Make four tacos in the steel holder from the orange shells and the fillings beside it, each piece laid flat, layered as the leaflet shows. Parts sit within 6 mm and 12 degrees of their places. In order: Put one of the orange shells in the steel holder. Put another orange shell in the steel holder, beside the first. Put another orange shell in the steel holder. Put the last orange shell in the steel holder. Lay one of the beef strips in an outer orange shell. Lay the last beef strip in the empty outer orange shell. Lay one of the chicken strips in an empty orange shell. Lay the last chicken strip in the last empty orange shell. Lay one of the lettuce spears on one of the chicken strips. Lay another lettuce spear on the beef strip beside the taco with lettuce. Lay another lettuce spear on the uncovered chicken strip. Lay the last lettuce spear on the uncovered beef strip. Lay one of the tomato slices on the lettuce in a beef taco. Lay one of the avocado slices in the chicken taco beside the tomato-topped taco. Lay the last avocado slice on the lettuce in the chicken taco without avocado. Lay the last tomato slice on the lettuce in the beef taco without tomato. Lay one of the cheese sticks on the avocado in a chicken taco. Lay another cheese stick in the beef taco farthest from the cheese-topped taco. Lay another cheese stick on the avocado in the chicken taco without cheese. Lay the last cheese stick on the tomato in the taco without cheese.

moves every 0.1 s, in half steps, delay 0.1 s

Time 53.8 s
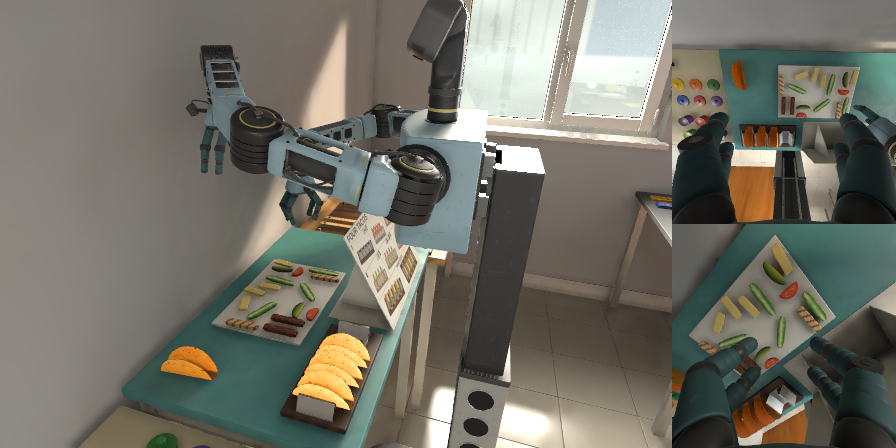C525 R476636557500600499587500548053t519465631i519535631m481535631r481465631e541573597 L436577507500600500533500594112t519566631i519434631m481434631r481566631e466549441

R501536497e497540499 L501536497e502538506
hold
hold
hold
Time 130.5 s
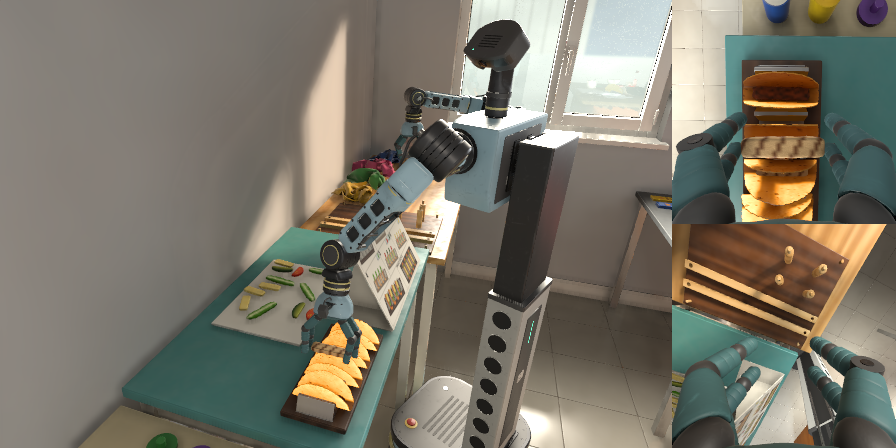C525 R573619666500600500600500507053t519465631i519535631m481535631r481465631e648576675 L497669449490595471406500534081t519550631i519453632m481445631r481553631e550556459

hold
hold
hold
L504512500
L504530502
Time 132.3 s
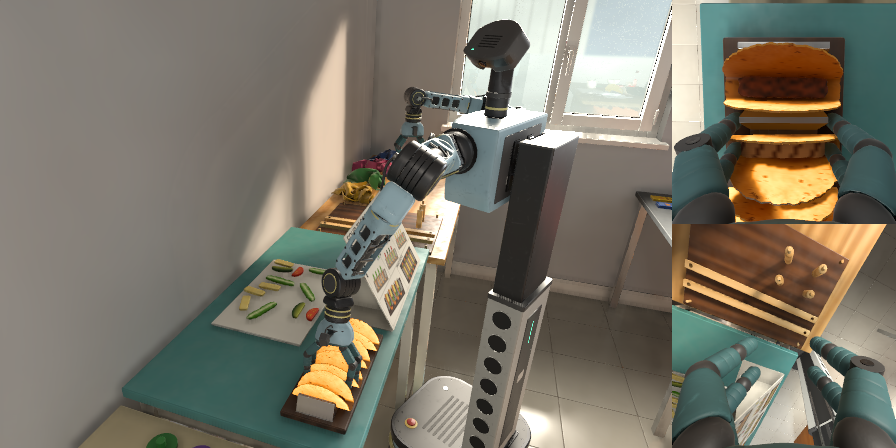C525 R573619666500600500600500507053t519465631i519535631m481535631r481465631e648576675 L498686449490595471406500534083t519550631i519451632m481445631r481553631e540567459

hold
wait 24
Lt500501500i500501500r500496501
Lt500506501i500495501m500499501r500501501
Lt500512501i500487501m500493501r500509501
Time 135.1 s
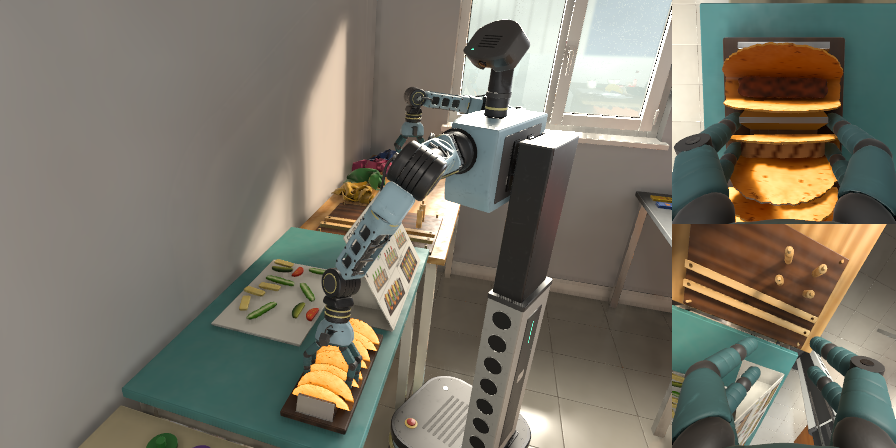C525 R573619666500600500600500507053t519465631i519535631m481535631r481465631e648576675 L498686449490595471406500534084t519551632i519450631m481445631r481554631e540567459

Lt500514500i500485500m500490500r500512500
Lr500510499
Lt500504499i500494499
L503494499
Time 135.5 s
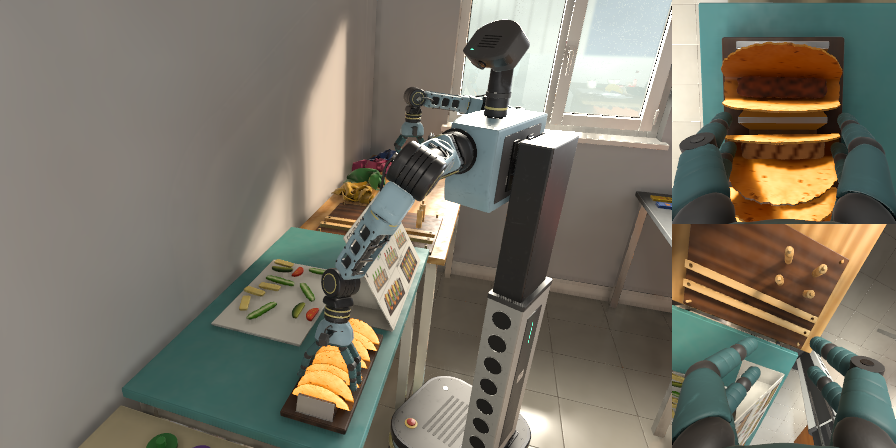C525 R573619666500600500600500507053t519465631i519535631m481535631r481465631e648576675 L498686449490595471406500534112t519566632i519435632m481435631r481565631e540567459

L503478499
L503452499
L502414501
L493392514500492500500
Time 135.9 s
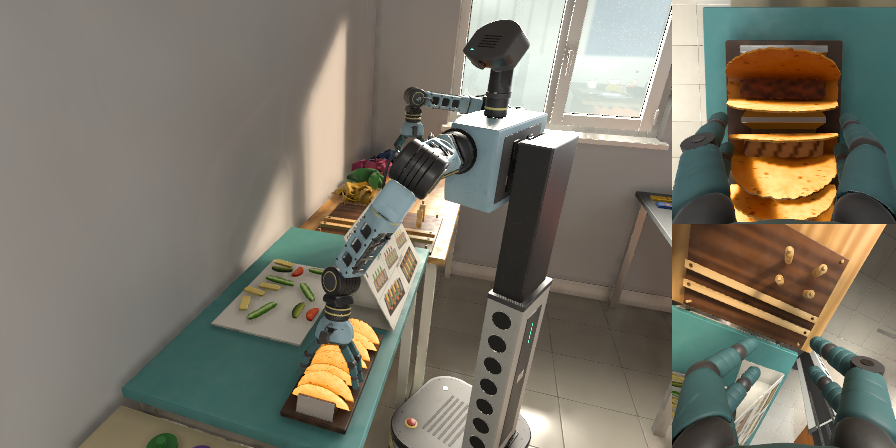C525 R573619666500600500600500507053t519465631i519535631m481535631r481465631e648576675 L498683449490595471406500534112t519566631i519434631m481434631r481566631e543563459

L470394545500476500500e535464498
L444418584500458500500
L420454617500442500500
L406484636498432499500
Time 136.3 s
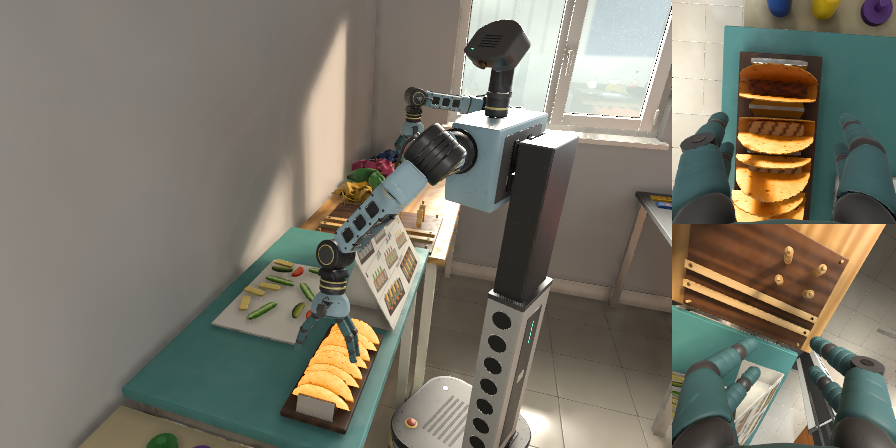C525 R573619666500600500600500507053t519465631i519535631m481535631r481465631e648576675 L493667456493595470402500522112t519566631i519434631m481434631r481566631e545560459

L399502646497428501500
L398508652497426501500
L400510653497428501500
L402510652497428501500
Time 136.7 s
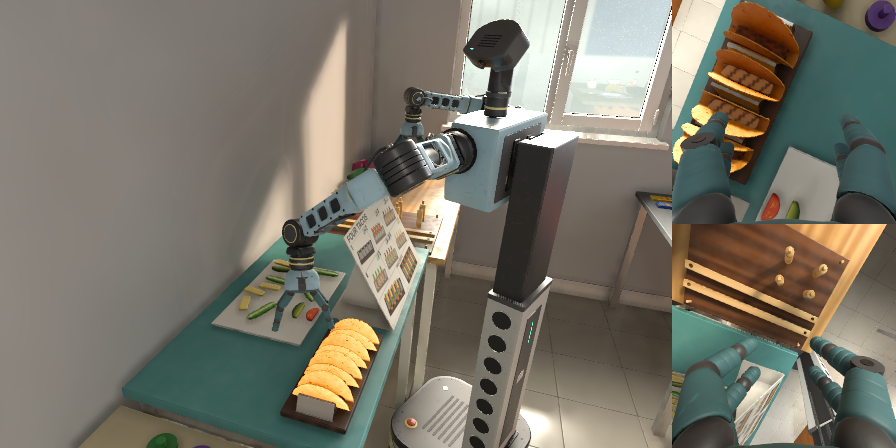C525 R573619666500600500600500507053t519465631i519535631m481535631r481465631e648576675 L477667477506595468401500483112t519566631i519434631m481434631r481566631e526572466

L402510652498428499500
L405510651498430499500
L409510644498434499500
L419508627497442501500e429562635
